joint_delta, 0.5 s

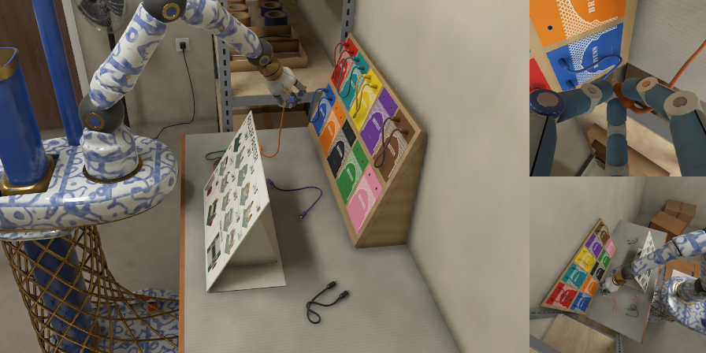R joints 12 29 35 109 2 11 -149, 597 216 217, 47 40 -78, -86 40 -31, 9, tips 0 -14 146, 12 6 148, -10 5 149. Torso joints 584. Base. Camera 323 -1252 963, 10 81 -57, 99 -13 -1

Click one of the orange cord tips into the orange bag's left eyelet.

R415636430296452559521491t500501500i491500497m511498495 B500500500
